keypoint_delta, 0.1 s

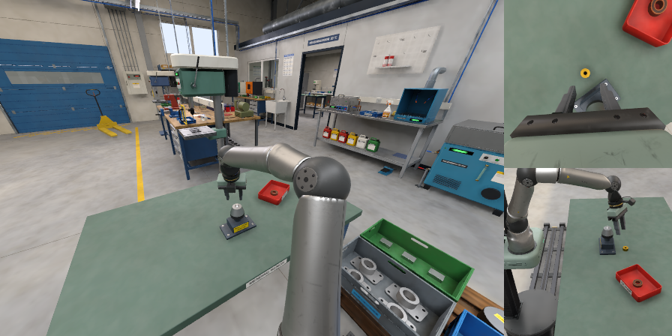R -77 455 623, 2 97 25, 100 -1 -3, 46. Camera 569, 0 45 89, 100 0 0

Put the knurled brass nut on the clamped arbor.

R498529538496505466496506469
